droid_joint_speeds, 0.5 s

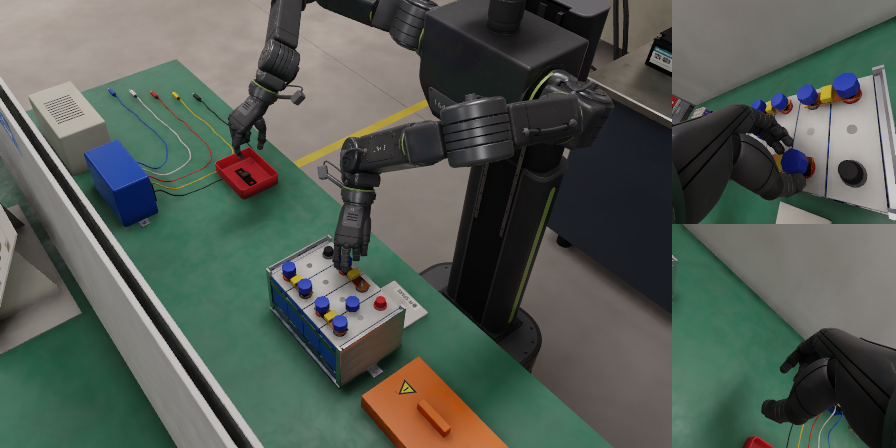R joints 115 76 -122 129 -124 59 -117, 467 -286 216, 0 0 -100, 100 1 0, 22, tips 12 15 105, 13 63 105, 5 36 62, -8 34 55, -18 33 50. L joints 112 7 -128 112 75 -78 145, 461 48 160, -2 -1 -100, -76 -65 2, 32, tips 13 -17 104, 20 -62 106, 5 -61 105, -8 -34 55, -18 -33 50. Torso joints 710. Base. Camera 959 684 1055, -42 -57 -71, -80 60 0

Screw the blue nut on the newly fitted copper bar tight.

[0.00, 0.00, 0.00, 0.00, 0.00, 0.00, 0.00, 0.72, 0.000, 0.000, 0.000, 0.000, 0.000, 0.000, 0.000, 0.000, 0.000, 0.000, 0.000, 0.000, 0.000, 0.000, 0.000, 0.10, -0.41, -0.37, -0.65, 1.20, 0.04, 0.56, 0.60, 0.000, 0.000, 0.000, 0.000, 0.000, 0.000, 0.000, 0.000, 0.000, 0.000, 0.000, 0.000, 0.000, 0.000, 0.000, 0.000, 0.000, 0.000, 0.000]
